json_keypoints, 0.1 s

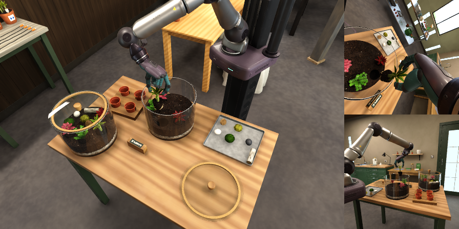R 585 63 291, 23 17 -96, -64 77 -1, 45, tips 15 16 124, 23 76 125, 6 75 125, -10 43 56, -22 42 51. Base. Camera 924 678 930, -36 -55 -75, -81 59 -4
{"arm": {"points": [557.5, 42.4, 406.2, 605.8, 38.2, 291.8, 564.6, 88.2, 290.9], "thumb": [15.3, 15.8, 124.0], "index": [23.2, 75.8, 125.3], "middle": [6.4, 75.3, 124.5], "ring": [-10.0, 43.2, 55.8], "little": [-21.7, 41.6, 51.3]}, "base": [0.0, 0.0, 0.000]}

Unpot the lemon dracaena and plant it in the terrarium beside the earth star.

{"arm": {"points": [556.5, 52.1, 354.7, 598.8, 56.8, 239.7, 564.1, 92.6, 239.3], "thumb": [15.2, 24.2, 123.1], "index": [23.3, 72.1, 124.5], "middle": [6.2, 71.4, 123.8], "ring": [-10.3, 42.7, 55.9], "little": [-21.1, 41.2, 51.7]}, "base": [-0.1, -0.1, 0.000]}
